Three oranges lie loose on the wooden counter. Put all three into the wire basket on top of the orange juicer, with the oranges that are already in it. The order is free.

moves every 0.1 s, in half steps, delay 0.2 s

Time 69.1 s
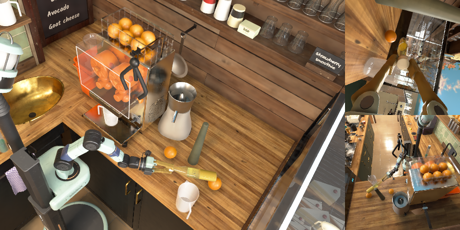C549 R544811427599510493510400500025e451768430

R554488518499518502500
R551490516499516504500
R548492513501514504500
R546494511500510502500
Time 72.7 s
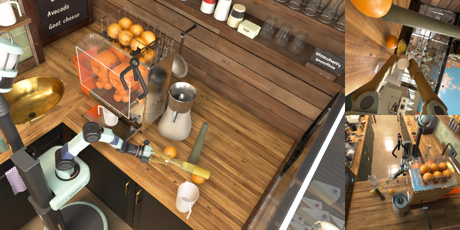C549 R536815442598517486517401497025e448767439

R424494525
R431498523
R441502519
R456502513
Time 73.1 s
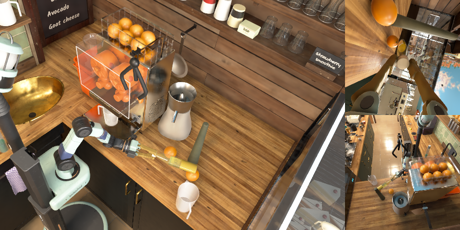C549 R520814447598517486517401497025e438762441

R469500509
R484490504
R494476499
R500464498
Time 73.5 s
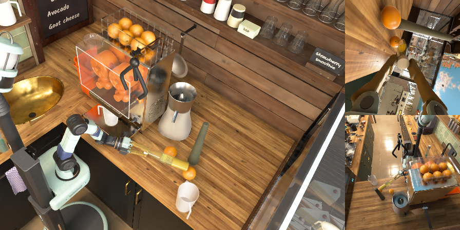C549 R511815450597519486518402497025e433760442

R500460498
R500472500
hold
R500496500
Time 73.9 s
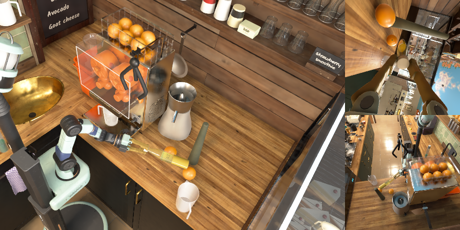C549 R511808450597519486519402497025e428758438

hold
R501498498
R521496495501498496500
R545494491501494496500
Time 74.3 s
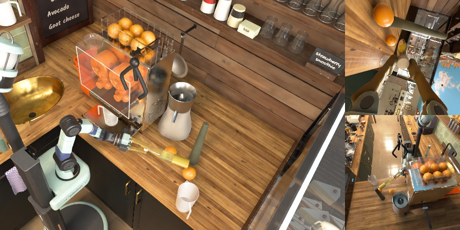C549 R511807450597519486518402497025e427757438

R570496483500490498500
R585498475500488500500
R589500470500486502500
R589502466500486502500
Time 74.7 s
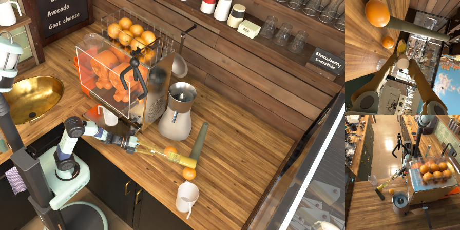C549 R522807447598519491519402497025e432758438

R584502465500486502500
R578506467499488504500
R561516471499490506500
R541526476500494508500
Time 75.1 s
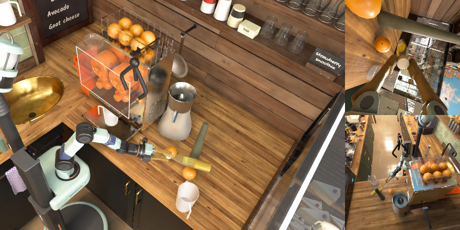C549 R541808441597523501523403499025e442762434

R519518485499498504500
R505506495
hold
hold
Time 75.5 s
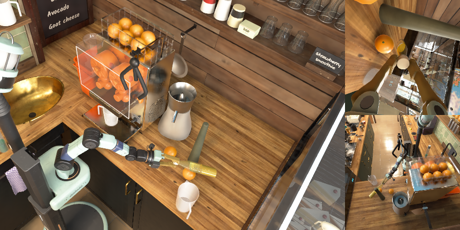C549 R549812437596529505529404500025e450767431

R496506499501498496500
R493516498501496494500
R494526499501498496500
R496528499
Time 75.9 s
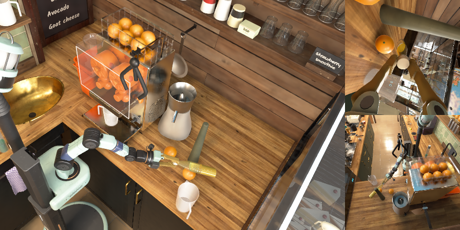C549 R548814437596527506528404500025e450767431

R489518498
R479510499
R467502498
R454498497
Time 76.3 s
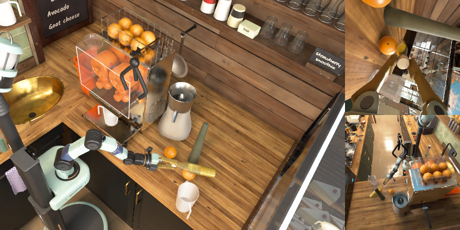C549 R546817437597524506524403500025e452769431

R443496495
R436496497
R433494496
R434494498
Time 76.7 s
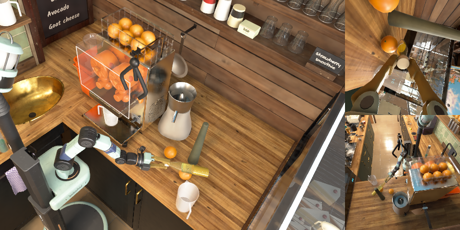C549 R536816436597525506525403500025e446764431

R441494496
R450496498
R462498497
R473498498
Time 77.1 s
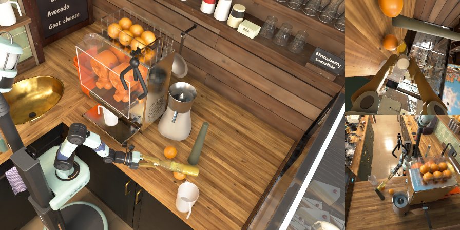C549 R523814435597525506525403500025e436759430

R485490499
R496480501500500500500
R504480501501500487500
R513486501502500473500
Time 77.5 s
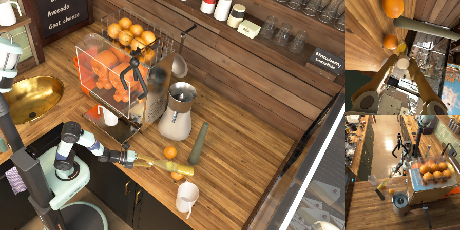C549 R518813435596527506527404500025e430757430

R532508503500500467500
R548524503499500471500
R535522502500500482500
hold
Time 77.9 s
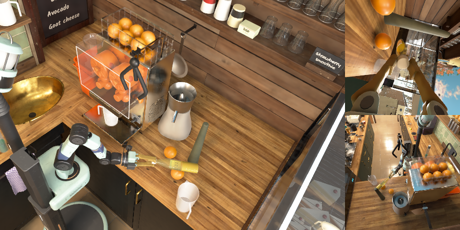C549 R523812435599509506509400500025e438760430

hold
hold
hold
hold
